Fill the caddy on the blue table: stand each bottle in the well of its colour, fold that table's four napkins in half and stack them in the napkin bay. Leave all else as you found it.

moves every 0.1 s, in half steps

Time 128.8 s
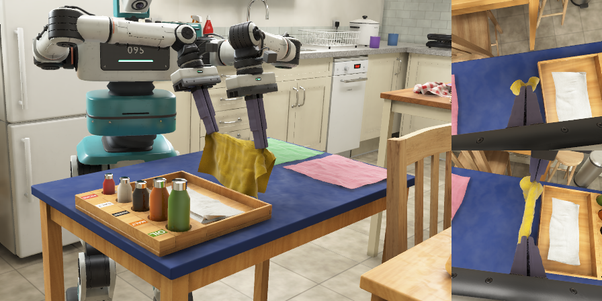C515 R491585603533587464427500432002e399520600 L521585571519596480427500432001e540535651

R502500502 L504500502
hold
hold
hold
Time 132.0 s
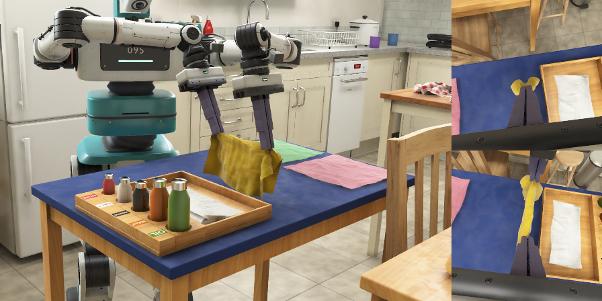C515 R496585602533587464427500432002e403521601 L526585570519596480427500432001e541535652

R531500489 L529500488
R531500489 L529500488498500498500
R529500488 L529500488
R525500486 L527502486
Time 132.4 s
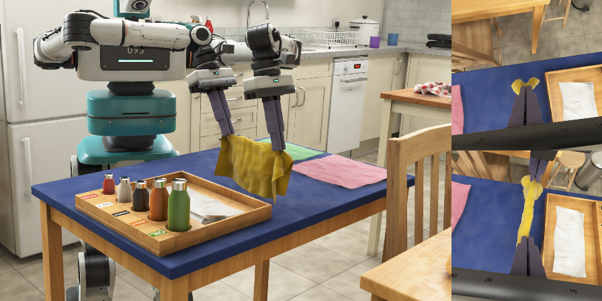C515 R503585599533587464427500432002e408522604 L533585567520596479427500432001e541535652

R523502486 L523502486
R521502488 L523502488500500498500
R519502490 L521502488
R517502491 L517502489
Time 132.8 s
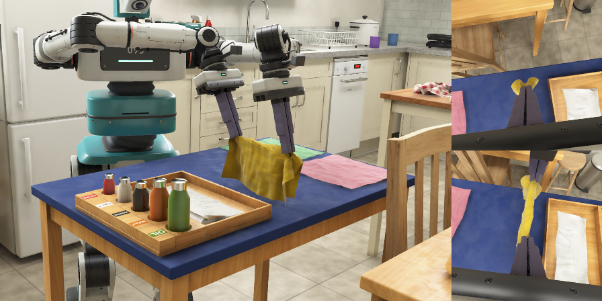C515 R508585596533587464427500432002e412524606 L537586565520596479427500432001e540536651

R513502491 L511502491
R507502493 L507502493
R502504496 L503504494
R498506496 L498506496
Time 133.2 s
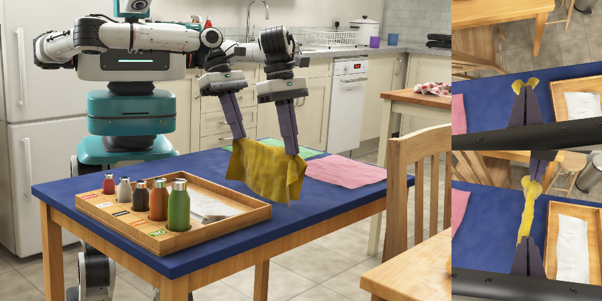C515 R510586595533587464427500432002e413525607 L539587563520596479427500432001e539536650

R490512495 L490512495
R481516492 L481516493
R473520488 L475522490
R469524488 L471524486
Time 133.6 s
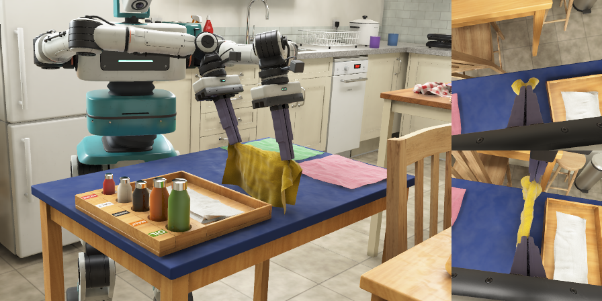C515 R506589593533587464427500432002e410526604 L536590562520596479427500432001e538537648

R467524489 L467522485
R467522487 L467522487
R469518487502500502500 L469518487
R469514488 L471514486
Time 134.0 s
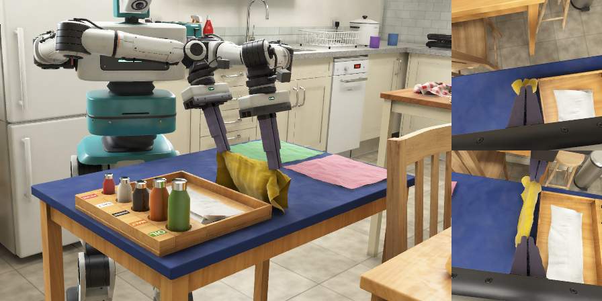C515 R499594590533587465427500432002e403527600 L528595558520596479427500432001e534539645

R469512488 L469512487
R469510487 L471510488
R469510487 L469508488e483498485
R469508487 L469508487e481496486
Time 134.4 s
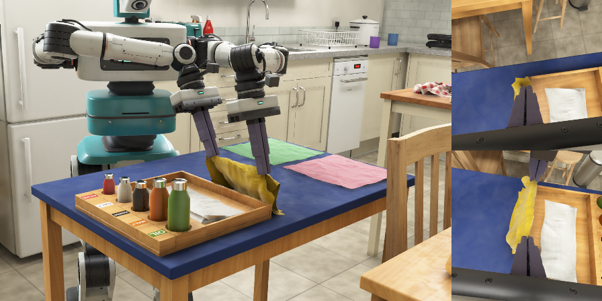C515 R492596587533588465427500432002e396528596 L522597556520596479427500431001e530540641

R469508487 L467508485
R467508487 L469510487
R469508487 L471508486
R471510486 L471510486
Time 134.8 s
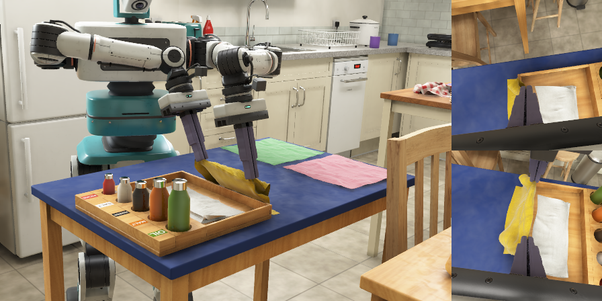C515 R485598584533588465427500432002e390529594 L515599553520596479427500432001e526540638

R471510486 L471510486
R469512487 L471512486
R471512486 L471512486
R471512486 L471512486
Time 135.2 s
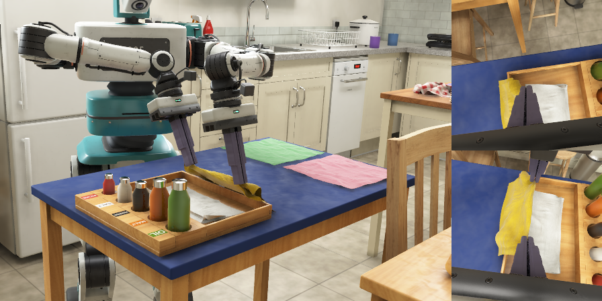C515 R478601581533588465427500432002e383530592 L508601550520596479427500431001e520542635

R471512486 L473510484
R473512486e476498496 L473510486
R475512488 L475512486
R475512488 L475512486
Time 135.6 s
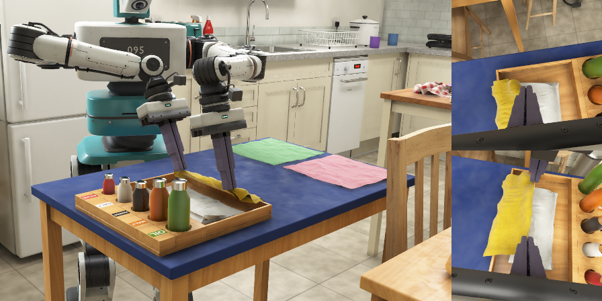C515 R472603578533588465427500432002e377530591 L502604547520596479427500431001e514543632

R475512488 L475514488
R475512488 L477514488
R477514490 L477514488
R477514490 L477512488
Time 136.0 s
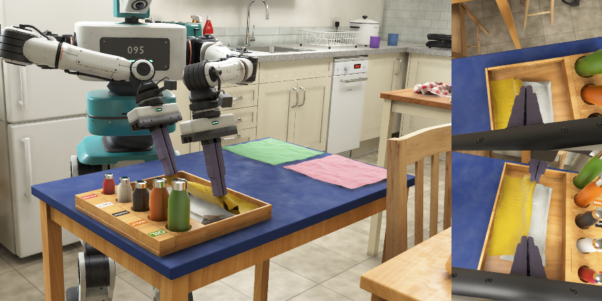C515 R467606576533588465427500432002e372532590 L497607544520596479427500432001e508544629

R477514490 L479512490
R479514490 L479512490
R481512490 L481514490
R481512492 L483514489
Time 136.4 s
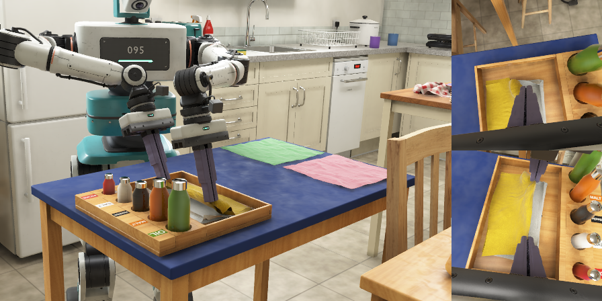C515 R462609574533588465427500432002e367533590 L492610542520596479427500432001e502545627

R481514492 L483514491
R483514491 L483512491
R485512493 L485512491
R485512493 L485512493
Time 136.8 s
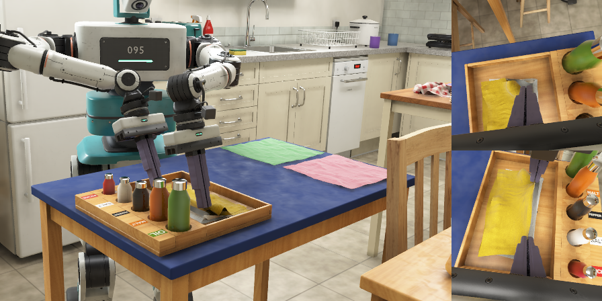C515 R459612572533588465427500432002e364535590 L488613540520596479427500432001e497547626

R487512493 L487512493
R490510495 L489510493
R492506497 L494506497
hold
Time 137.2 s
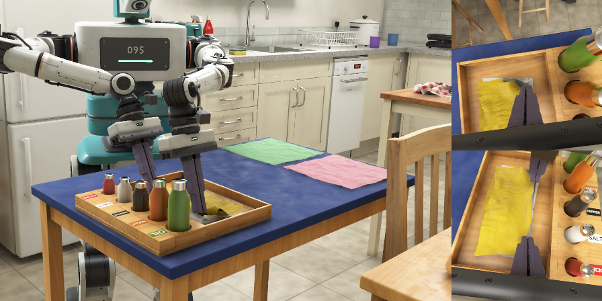C515 R456614571533588465427500432002e362536590 L486615539520596479427500432001e493548626

hold
hold
hold
R498500496500500500526 L498500496500500500526
R496500494 L493500493
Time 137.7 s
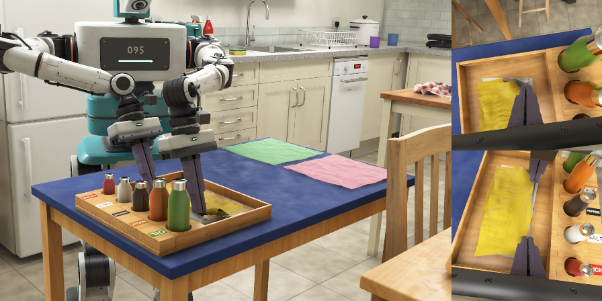C515 R456614570533588465427500432002e361536590 L486615539520596479427500431001e492548626

R492500495 L491500493
R494500495 L494500495
hold
hold
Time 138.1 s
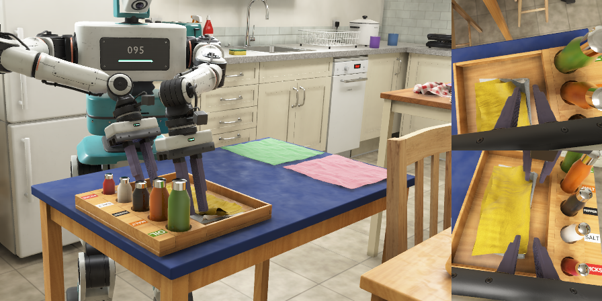C515 R455614569533588465427500432028e360536590 L485615538520596479427500432027e488547625

hold
R500486500 L500486500
R502472502e500476502 L502470502
R502460504 L504460504
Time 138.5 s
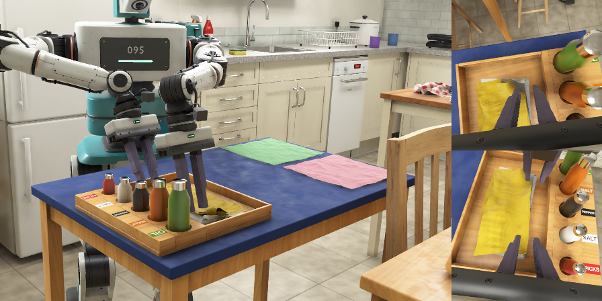C515 R455611569533588465427500432028e360534590 L485612538520596479427500432027e489546625

R504456504 L504458504
R504456504 L504456504
R504456504 L502454504
R504460504 L502460504
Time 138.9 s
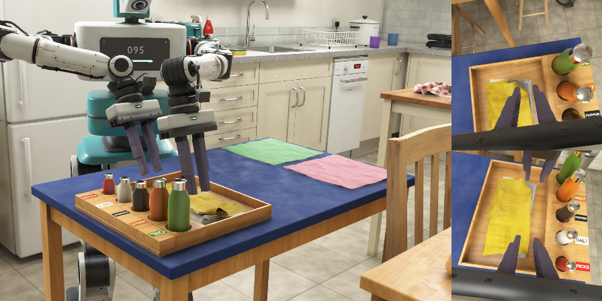C515 R456602570533588465427500432028e360529591 L486602538520596479427500432027e492541625

R502468502 L502468502
R500482500 L502484502
hold
hold
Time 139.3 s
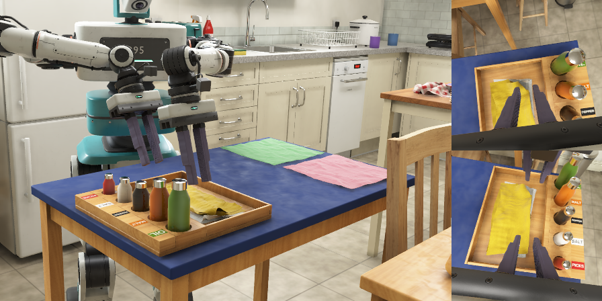C515 R456597571533588465427500432028e360527591 L486598539520596479427500432027e492539625

hold
B500500504
B500500514
B500500528
R504500502 L504500500 B500500542
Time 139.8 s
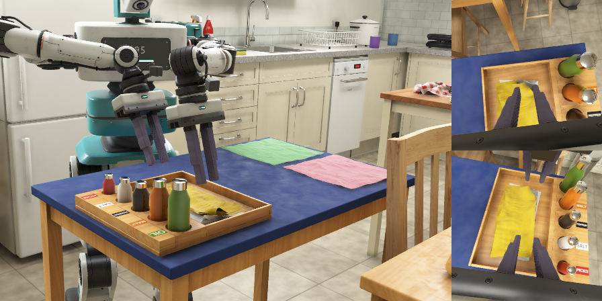C515 R462597572534588466430500429028e364527589 L493598542521596480430500428027e495539628

L504500502 B500500553
B500500562
R502500500500498500500 L502500502 B500500569
B500500571
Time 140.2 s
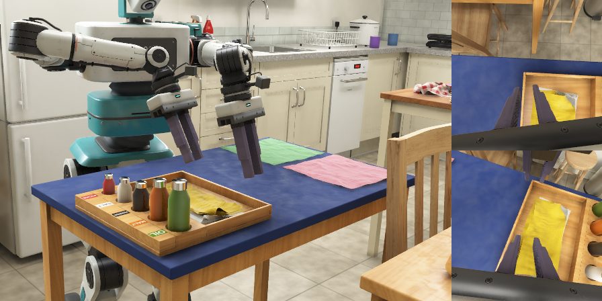C515 R484597582540588474445500417028e386527580 L521598558525596484444500417027e507539644

R500500502 B500500570
B500500566
B500500560
B500500550
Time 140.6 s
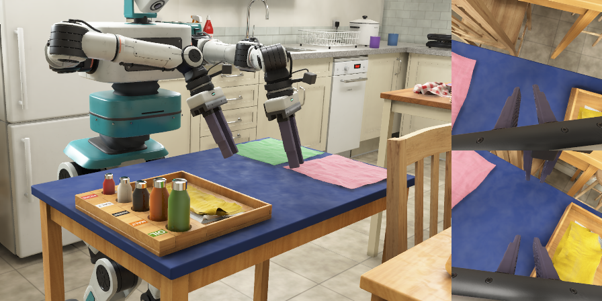C515 R506597597545588482463500407028e410527575 L547598581527596489462500407027e516539662

R500500498500500498500 L498500498 B500500538
R498500498 L498500498500500500500 B500500524
L498500498
R498500498500502500500 L498500498
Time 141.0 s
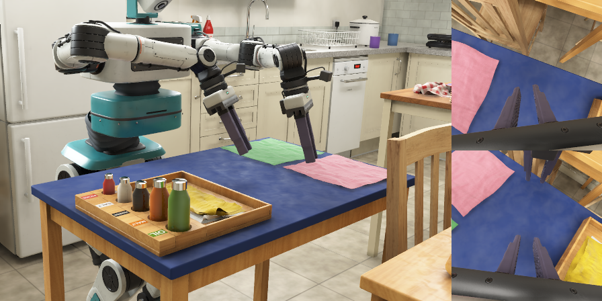C515 R514597604546587486471500404028e420527574 L556598591528596491470500405027e519539670

hold
hold
hold
hold
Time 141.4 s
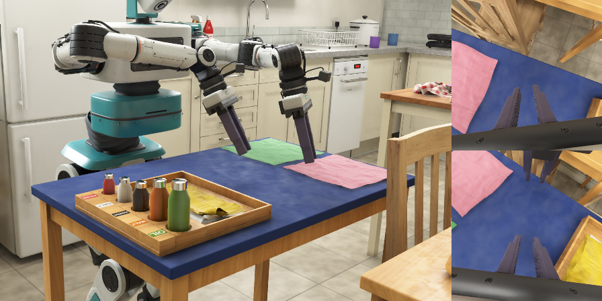C515 R513597604546587485470500405028e419527575 L555598591528596491470500405027e518539669

hold
R499500518500494500500 L504500526500494500500
R499500534500488500500 L506500554500488498500
R500500544500484500500 L510502569500484498500
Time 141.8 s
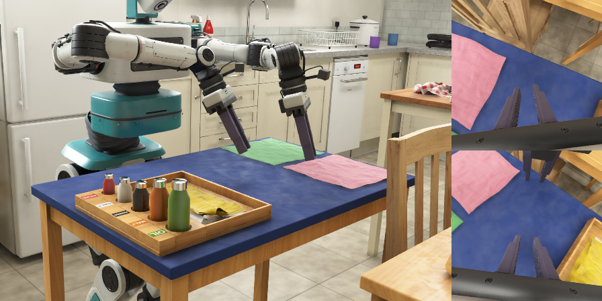C515 R513597609547587488475500403028e420527575 L556598598530595493475500403027e526540676

R500500546500482500500 L508502572500484500500
R500502548500482500500 L508502574500482500500
R502500550500482500500 L508500578500480500500
R502500552500482500500 L509500582502480500500
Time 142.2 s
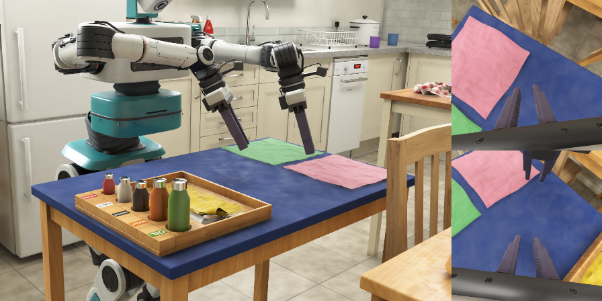C515 R514597619548587494489500401028e423527576 L558598615531595496489499401027e538543690

R502500554500480500500 L507502584502480500500
R502502554500480500500 L507502586502480500500e531500566
R502502554502480500500 L507502588502480500500
R504502554502480498500 L507502588500480500500
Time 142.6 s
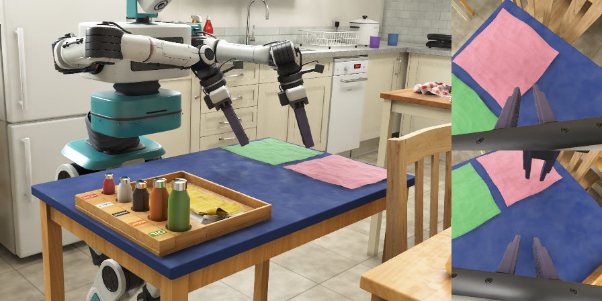C515 R514598631549587502504500400028e427528578 L560598634533595501504499400027e545543705

R505502556500478498500 L505502588502478500500
R505502556500478500500e523496516 L505502588502478500500
R506502554500480500500 L505502588502480500500
R506502552500480500500 L505504588502480500500e510492571
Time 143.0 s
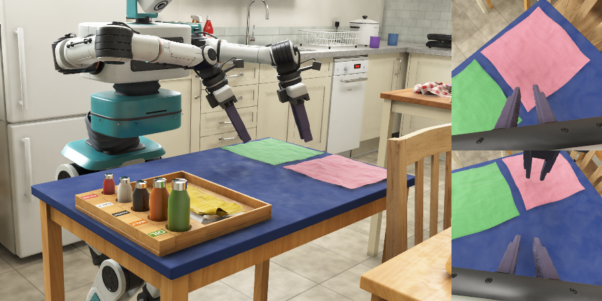C515 R516598644548587510520500402028e432528582 L561598653533594506520499402027e549545721

R506502552500480500500 L503504586502478500500e508480570
R508502551502480500500 L503502584502480500500e501488566
R508504551502480500500 L503502582502480500500e499496564
R508504550500482498500 L500504578502480498500
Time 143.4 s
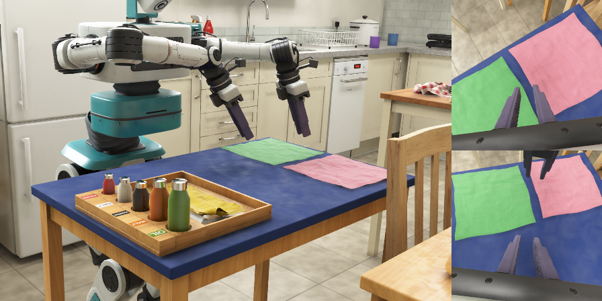C515 R517599654546587517533500406028e438529586 L562599669532594511533499406027e549542736

R508504548500482500500 L500506576502482498500
R510504545500482500500 L500504572502484500500
R510506543500484500500 L500504570502484500500
R507506542500484498500 L499506566502484500500
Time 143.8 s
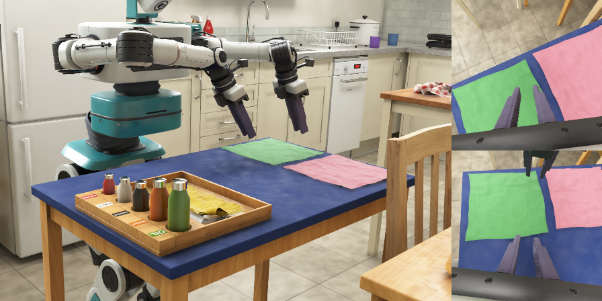C515 R519600664544587522545500411028e443531590 L562600686532593516545500411027e547543750

R507504540502484498500 L499506562502484500500
R509506535502486500500 L499506558502486500500
R509506533500488500500 L498508554502486500500
R509506533500488500500 L500508550500488500500
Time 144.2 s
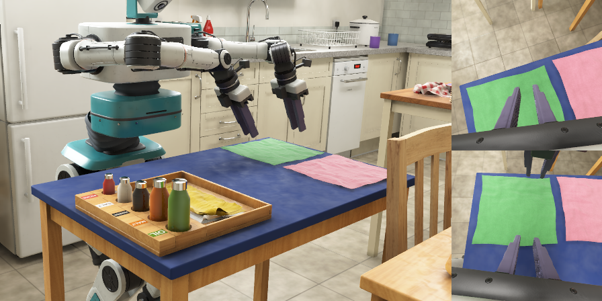C515 R521601673541587528556500417028e447533594 L561602700530593520556500417027e544543760

R508508529500490500500 L500508546500490500500
R506508526500490500500 L497508540502490500500
R504508524500490500500 L497508536502490500500
R506508522500492500500 L499508534502492498500
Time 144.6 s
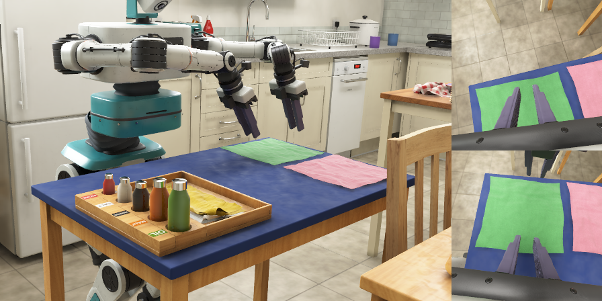C515 R523603678539587531562500422028e451535598 L561603709529593523562500421027e540543768

R506510520500494498500 L498508530500492498500
R505510516500494498500 L498508524500494500500
R505508514502496500500 L500508522500496500500
R503508512502496500500 L499510518500496500500
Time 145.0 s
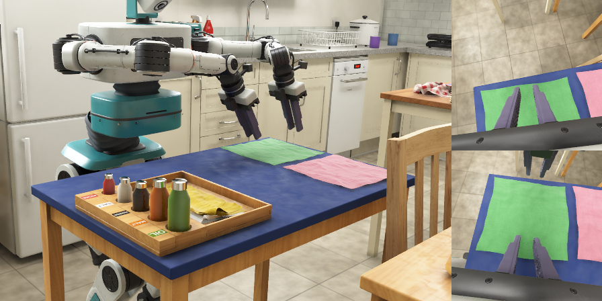C515 R524605682538587533565500424028e453537601 L561605714529593524565500424027e538543773

R501510510500496500500 L499510514500496500500
R502510506 L499510510
R502510504500498500500 L501510508502498500500
R500510504 L500510506
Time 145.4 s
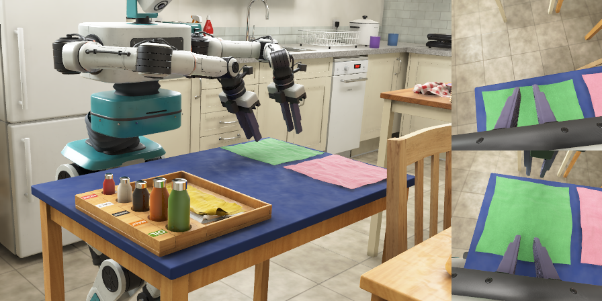C515 R524607683537587534567500425028e453538602 L561608716528593525566500425027e536544775

R500510502 L500510502
R500516500 L498516502
R500522500 L500522500
R500528500 L500528500
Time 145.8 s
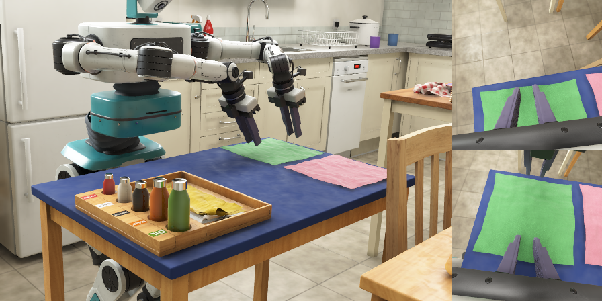C515 R524610684537587534567500425028e454540602 L561611717528593525566500425027e536544775

R500532500 L500532500
R500534500 L500534498
R500530500 L500528500
R500516500 L500516500
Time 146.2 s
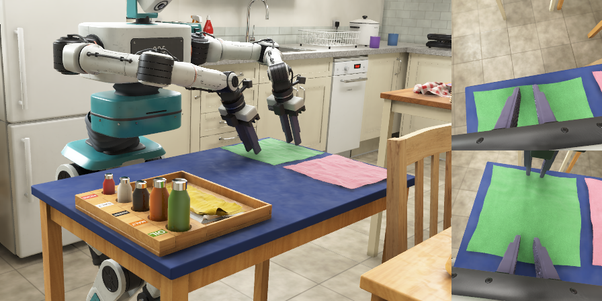C515 R524618684537587534567500425028e454544603 L561618717528593525566500425027e537546774

hold
R500500500 L500500500
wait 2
R496502496 L500504500
R491506493 L500506500
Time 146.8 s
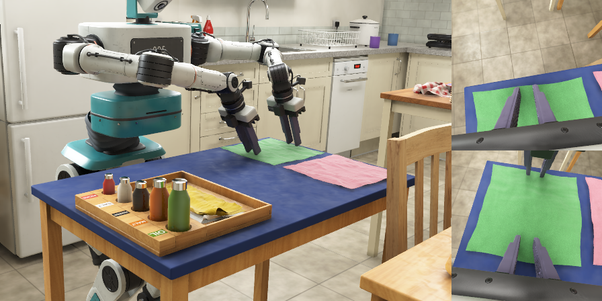C515 R524618683537587534567500425028e454545602 L561619717528593525566500425027e537546774

hold
hold
hold
R500500500
R500504500 L500502500
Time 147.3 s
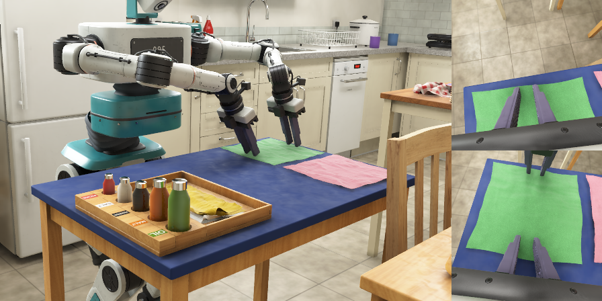C515 R523619683537587534567500425028e453545602 L561619717528593525566500425027e537546774

L500504500
R500504500
hold
R500504500 L500502500
R500506500
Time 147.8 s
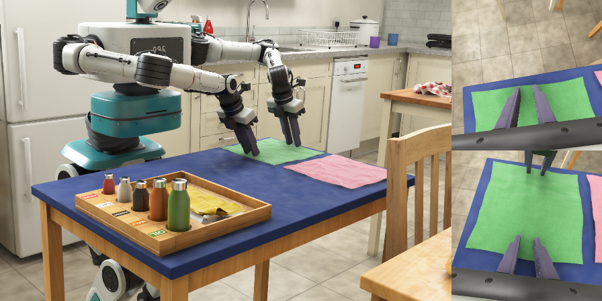C515 R523619683538586534567500425028e453545602 L561620717528593525566500425027e537546774

L500504500
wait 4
R500506500500500500494 L500504500500500502495
hold
L500504500500500500495
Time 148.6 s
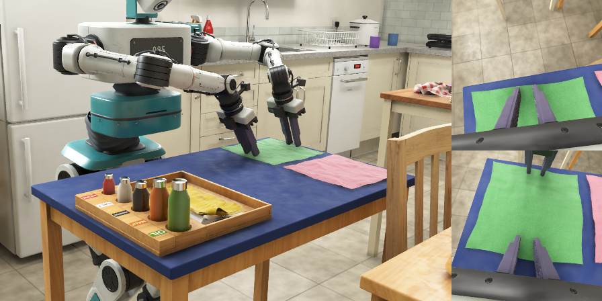C515 R523619683538586534567500426026e453545601 L561620717528593525566500425027e537546774

hold
R500508498498500502500
hold
R500506498498500500494 L500504500500500502494
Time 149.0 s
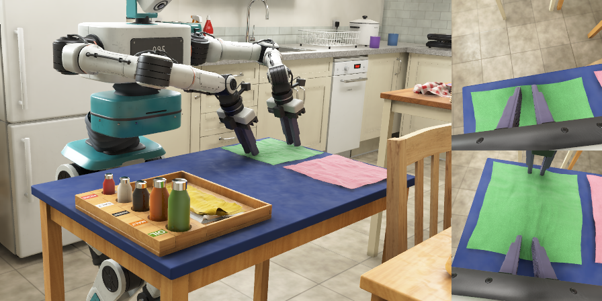C515 R523619683537586534567500426017e453545602 L561620717528592525566500425017e537546774

hold
hold
hold
R500508498500500502496 L500504502500500500496
hold
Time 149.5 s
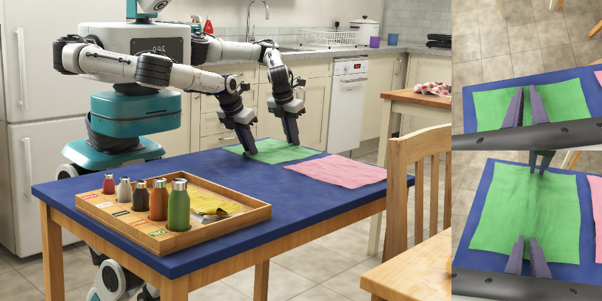C515 R523619683537586534567500426013e453545601 L561620716528593525566500425014e537546774

hold
R500506498 L500506502
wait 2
R500508498498500500493 L500506502500500502493
R500508498498500500493 L500508502500500502493
